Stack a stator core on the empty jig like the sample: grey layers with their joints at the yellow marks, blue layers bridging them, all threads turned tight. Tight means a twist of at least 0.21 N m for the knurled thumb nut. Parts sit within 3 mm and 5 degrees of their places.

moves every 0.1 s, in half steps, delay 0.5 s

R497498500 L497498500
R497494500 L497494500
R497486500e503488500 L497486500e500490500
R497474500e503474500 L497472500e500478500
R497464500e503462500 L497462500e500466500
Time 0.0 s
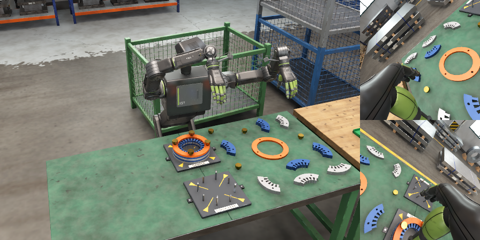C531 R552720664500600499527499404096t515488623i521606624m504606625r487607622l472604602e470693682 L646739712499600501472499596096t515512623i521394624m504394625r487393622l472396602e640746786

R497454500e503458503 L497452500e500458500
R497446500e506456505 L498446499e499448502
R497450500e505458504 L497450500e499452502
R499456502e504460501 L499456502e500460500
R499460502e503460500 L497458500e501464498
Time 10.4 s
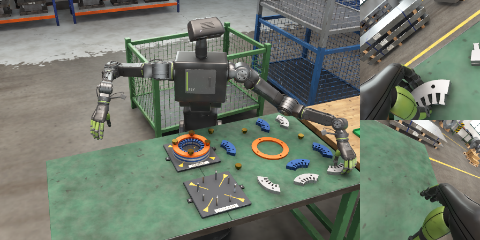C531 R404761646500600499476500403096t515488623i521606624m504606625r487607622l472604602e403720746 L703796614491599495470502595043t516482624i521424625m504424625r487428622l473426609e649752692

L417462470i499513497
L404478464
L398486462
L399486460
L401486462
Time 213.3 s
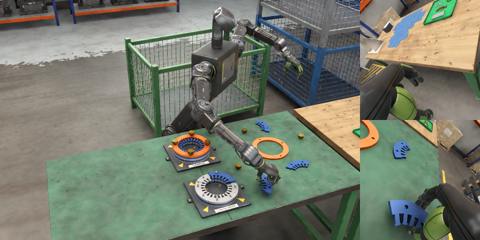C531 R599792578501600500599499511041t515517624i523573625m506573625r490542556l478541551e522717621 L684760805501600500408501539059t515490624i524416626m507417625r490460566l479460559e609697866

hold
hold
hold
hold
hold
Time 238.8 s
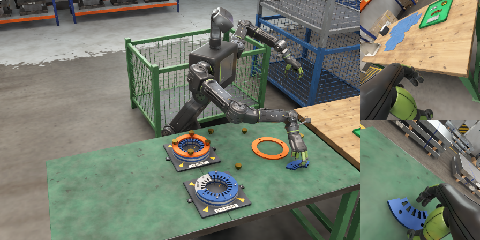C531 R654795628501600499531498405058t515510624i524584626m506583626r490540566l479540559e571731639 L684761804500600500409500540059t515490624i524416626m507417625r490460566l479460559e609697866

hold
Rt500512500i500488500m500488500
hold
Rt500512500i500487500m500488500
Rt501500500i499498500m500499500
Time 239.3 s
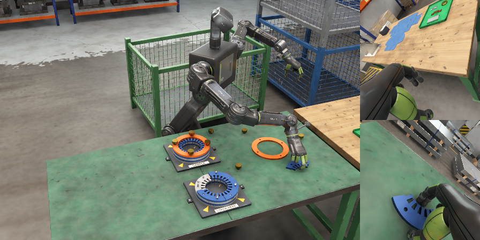C531 R655799627502600498531498405058t515510624i524584626m506583626r490540566l479540559e571733640 L684761804500600500409500540059t515490624i524416626m507417625r490460566l479460559e609697866

Rt501509499i499496499m500496499r500500499
Rt502519497i499492498m500493497r500500497l500500498
Rt502525495i499489497m500490496l501500497
Rr500500497
R496498499t503525495i499488497m499489497r500500497l501501498
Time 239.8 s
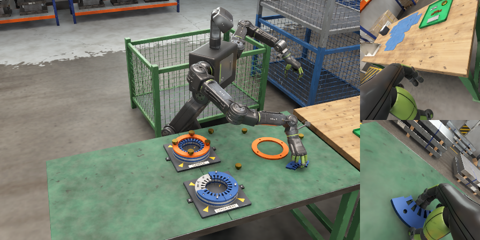C531 R655799627502600499531498405045t514514625i524574626m506574626r490540566l479540559e571733641 L684761804500600500409500540059t515490624i524416626m507417625r490460566l479460559e609697866

R494486498r500500497l500500498
R488466495497498500500r500500497l500500498
R474442491498496499500
R449440482498492499500t502525495r500501498l500501498e448466453
R420460473500486500500e419470443
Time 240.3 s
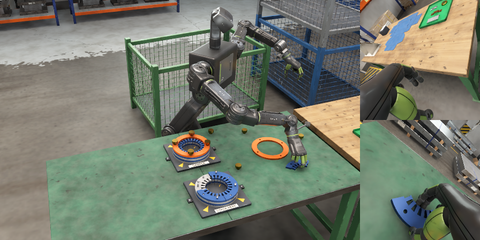C531 R655799628501600499531499405043t515515624i524574625m507573625r490540562l479540556e571733640 L684761804500600500409500540059t515490624i524416626m507417625r490460566l479460559e609697866

R403478466502482501500e401480446
R398484462502482501500i499488498r500501498l500501498e392482454
R400486463500482500500e391482464
R401486465500482500500e389478472
R400484466500482500500t501525495r499502499e388478482
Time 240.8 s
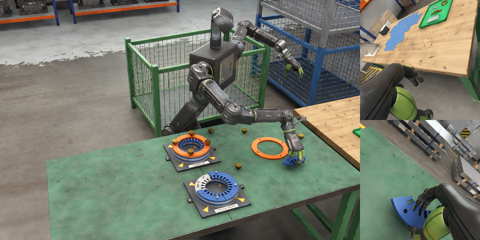C531 R644789624501600498537498407043t515515624i524573625m506573625r490540558l478541553e559727630 L684761804500600500409500540059t515490624i524416626m507417625r490460566l479460559e608697866

R400484466502482501500e386474491
R401484465503482500500e388472501
R402484463501482498500e390472511
R401486465500482500500e391472519
R401484465500482500500e398468526
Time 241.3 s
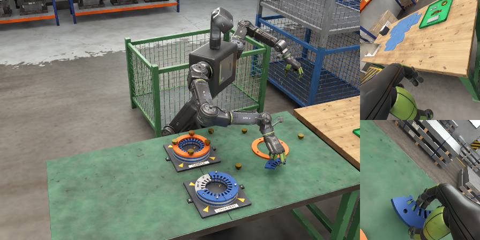C531 R617786614502600498553498415043t515516624i524574626m506573625r490542556l478542551e528721621 L684761804500600500409500540059t515490624i524416626m507417625r490460566l479460559e609697866

R400484466500482500500
R400484466500482500500
R401486465502482501500
R404484464500482500500
R404484464500480500500
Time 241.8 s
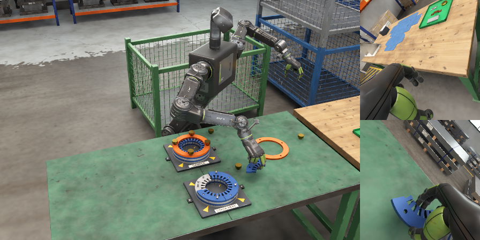C531 R589783603502600499567498426043t514516624i524573626m506574625r490543556l478542551e498713625 L684761803500600500409500540059t515490624i524416626m507417625r490460566l479460559e609697866

R403486466500480500500
R401486465500482500500
R401484465500482500500
R405484466500480500500e466502534
R411486468500480500500
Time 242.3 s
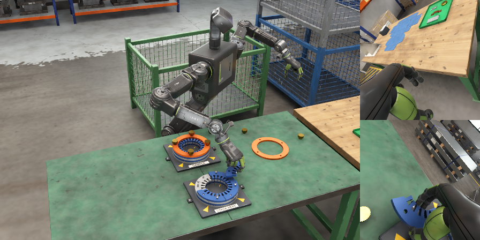C531 R562780594502600500579499439043t514516624i524573626m506574625r490543556l478542551e476706637 L684761803500600500409500540059t515490624i524416626m507417625r490460566l479460559e609697866

R427492474500484500500
R451504484500490500500
R474506491500494500500
hold
hold
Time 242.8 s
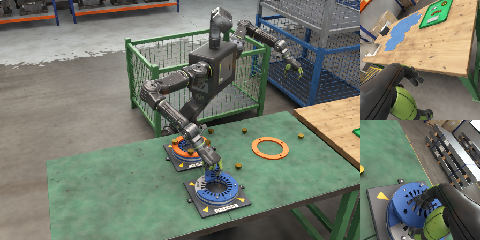C531 R535776584502600500588498453043t514516624i524573626m506574625r490543556l478542551e465704647 L684761804500600500409500540059t515490624i524416626m507417625r490460566l479460559e609697866

R503496503499500502500t503525495
R502496501
hold
hold
hold
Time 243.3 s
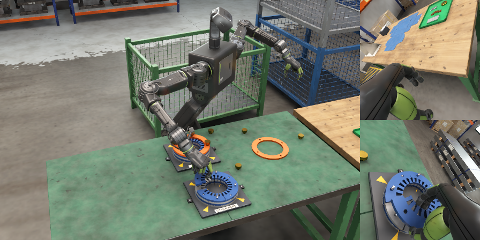C531 R527778581502600500591498458043t514516624i524573626m506574625r490543556l478542551e464705648 L684761803500600500409500540059t515490624i524416626m507417625r490460566l479460559e609697866

R504496501
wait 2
R502496501
hold
R502498501
R503508503499504502500
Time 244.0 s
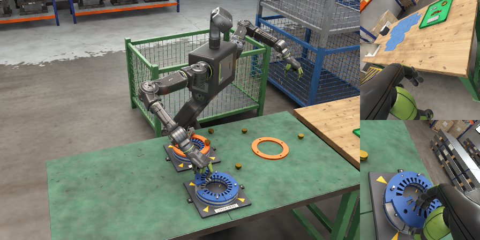C531 R528778581502600500591498458043t514516624i524573626m506574625r490543556l478542551e464705648 L684761803500600500409500540059t515490624i524416626m507417625r490460566l479460559e609697866

R503514503497506503500
R503508503497504503500
hold
R502496501
hold
hold
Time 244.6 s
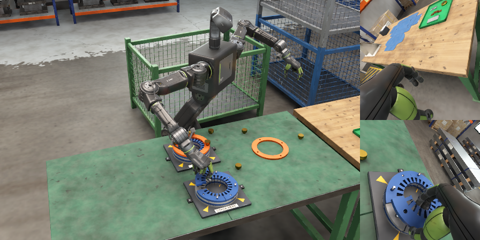C531 R528780581501600499590499456043t514516624i524574626m506574625r490543556l478542551e464705647 L684761803500600500409500540059t515490624i524416626m507417625r490460566l479460559e609697866

R500498500
R500502500
R502504501
R502506501
R502506501
R502506501
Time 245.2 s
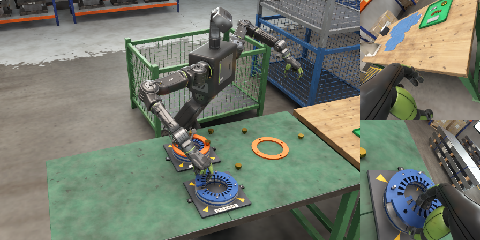C531 R528781581500600498589499455043t514516624i524574626m506574625r490543556l478542551e464705647 L684761804500600500409500540059t515490624i524416626m507417625r490460566l479460559e609697866

R502506501498500499500
R500508500
R500508500
R503506500
R502506501
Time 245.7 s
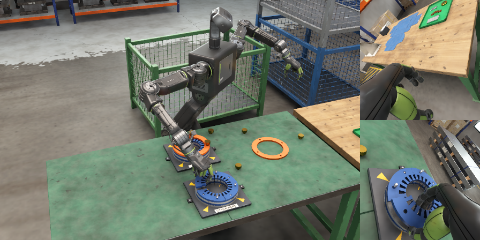C531 R528783582500600498589499455043t514516624i524574626m506574625r490543556l478542551e465705647 L684761803500600500409500540059t515490624i524416626m507417625r490460566l479460559e609697866

R502506501
R500506500
R500506500
hold
hold
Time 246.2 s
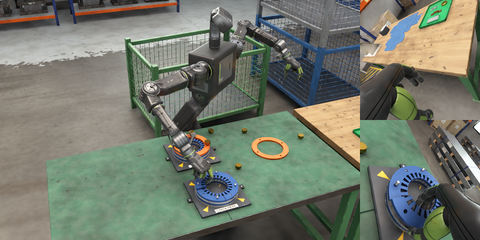C531 R528786581501600498589498455043t514516624i524574626m506574625r490543556l478542551e466706646 L684761803500600500409500540059t515490624i524416626m507417625r490460566l479460559e609697866

R502496501
hold
R502498501t502519497i499491499m500491498 L500500497500502500500i500501500
Rt501506499i500497499m500497499 L491504479500508500500
Rt500499500i500501500m500501500 L481510455500516500500t500499500m500501500
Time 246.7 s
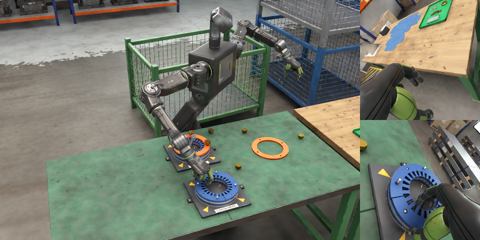C531 R528788581501600498589498455043t514516624i524574626m506574625r490543556l478542551e466706645 L684761803500600500409500540059t515490624i524416626m507417625r490460566l479460559e609697866

R502496501t500497500i500503500m500503500 L472516431500526500500
R502490501t500495500i500505500m500505500 L466520415500532500500
R503468503500498500500t500493500i500509500m500509500r500498504l500498504 L462522409500534500500t500495500i499503500m499503500r500500499l500500499
R509448505502494501500t500497500i500506500m500506500r500499504l500499503 L461522408500534500500t500499500i499500500m500501500r500499500l500501500
R530442521502484501500t501501500r500498507l501498505 L461522408500534500500i500501500
R552450537500474500500t501503500i499500500m500499500r500499507l501499506 L461522408500536500500t500501500r500500501
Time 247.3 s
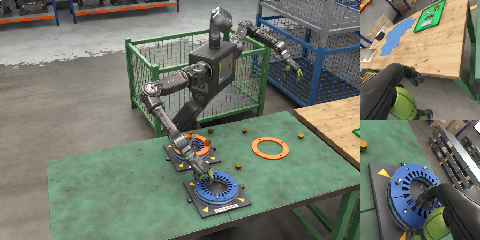C531 R528788581501600498589498455047t514513624i524576626m506576626r490543556l478542551e466706645 L680763794500600500414500551057t515490624i524417626m507417625r490460566l479460559e613698864

R564474545500466500500t501507500i499497500m500496499r500499504l501499504 L462522409499536502500
R572498549502464501500t500502500i500500499m500499500r500500503l500500503 L462522409499534502500t500499500m500501500
R573510550502462501500i500499500 L462522406500534500500i500501500
R572512549500462500500t500499500m500501500 L462522406500534500500
R570512550501462498500i500499500 L461522408498534499500t500495500i500503500m500503500r500500499e559540432
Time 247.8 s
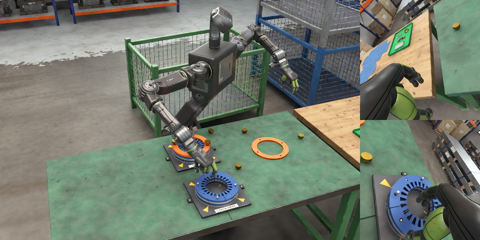C531 R535776586501600498594499466058t515510624i524583626m506583626r490540563l478539557e465704647 L669769769500600500436500577054t515488624i524419626m507418625r490459566l479461559e628705857

R570512550503464500500t500501500m500499500 L461522411498534499500t500499500i500501500m500501500r500500499e554536428
R570512550500464500500 L459520409500534500500r499500500e552536418
R572510552500462500500i500499500 L459520409500534500500t500501500m499500500r500500501
R572510552500462500500 L459520409498536499500
R570510550501464498500t500501500m500499500 L461520411498534499500t500499500i500501500m500501500
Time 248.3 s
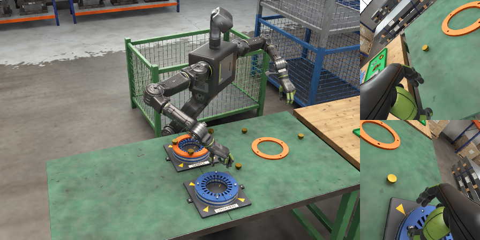C531 R554778599500600499600500501054t515512624i523581626m506581625r490540566l478539560e472706639 L658776743500600500464500593051t515486624i524420626m507420625r490460566l479461559e646717841

R567512550501464498500 L460520412500534500500
R569510552500462500500 L460520412500534500500
R569510552500462500500t500505500i500497500m500497500r500500499l501500499 L460520412498534499500i500501500m500501500e513518400
R569510552501464498500t499500500i501500500m500499500r501500500l501500500 L460520412498534499500e507514400
R569510552501464498500t500504500i500498500m500497500r500500499l501500499e585512478 L461520416498532499500t500495499i500503499m500503499r500500499l500499499e499514401
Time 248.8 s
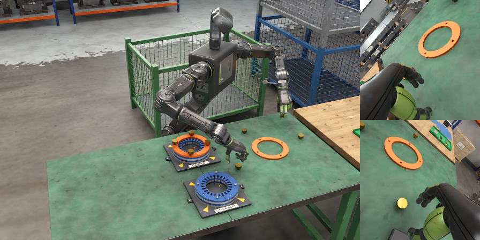C531 R572781612500600499594500533052t515513624i523580625m506581625r490540566l478539560e484709631 L648782720500600500494500600050t515486624i524421626m506421625r490460566l479461559e656726822

R569510552500462500500t500499500i500499500m500500499r500500501l500500501e592508482 L465518425498530499500t500499500i500501500m500501500l500499500
R569508552500462500500i500499500m500501500r499500500l500500501 L474518448497522500500
R569510552500464500500t500499500m500501500l500500501 L485520471499512502500m500499500
R570510553501464498500l500500499 L495512490
R566512549501466498500m500499500 L497500500498500499500
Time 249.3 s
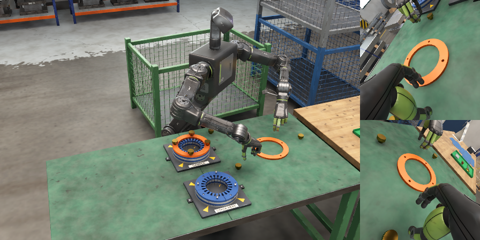C531 R594786627500600500574499567047t515516624i524579625m506578625r490540566l479539559e508714622 L636789692500600500529500596046t515484624i524423625m506423625r490460566l479461559e661733788

R548514536498474499500r501500500
R530516523498484499500 L500498503
R514510512
R502502504500498500500
hold
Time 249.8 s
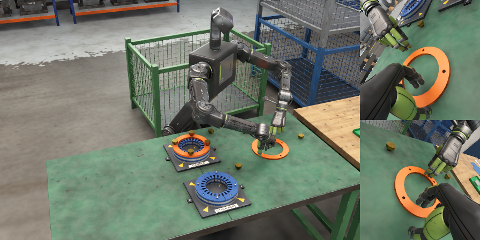C531 R612789639500600501549499587047t515515624i524578625m506578625r489540566l478539560e529718621 L633793684499600499540501592046t515484624i524423626m506423625r490460566l478460559e659735778

hold
hold
hold
R497496503 L499498504
L500498506
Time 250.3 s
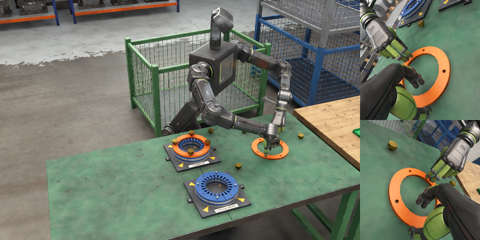C531 R617792643500600501539499592047t515515624i524578625m506577625r490540566l479539559e540721622 L633793684500600499540501592046t515484624i524423626m506423625r490460566l478460559e659735778

hold
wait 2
R499516502 L499512502500498503500
R498534499e509512505 L497528500500498506500
R500536500 L497532500500498506500
R500528503 L499526502
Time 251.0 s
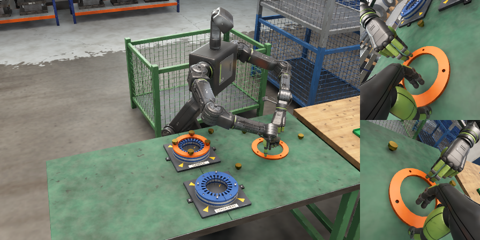C531 R617792643500600501540499592047t515515624i524578625m506577625r491540566l479539559e539721622 L633793684500600499540501592046t515484624i524423626m506423625r490460566l478460559e659735779

R499520504498500499500 L497518503
R499510502 L497510503
Rt499501500
L500508503
R499508502t500505500i500495500m500495500 Lt501495500i500505500m500505500
